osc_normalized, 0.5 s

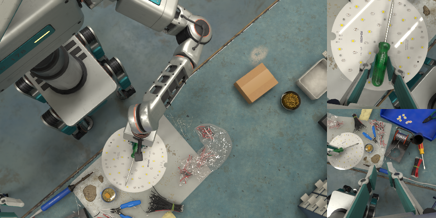R 456 -286 300, 49 22 -85, 41 -91 0, 25. L 528 53 41, 12 -31 -94, -84 -53 7, 26. Camera 600 119 1039, -11 10 -99, 66 76 0

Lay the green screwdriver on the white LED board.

[0.000, 0.001, 0.000, 0.000, 0.000, 0.000, 0.66, -0.002, -0.001, -0.009, -0.007, 0.000, 0.001, 0.36]
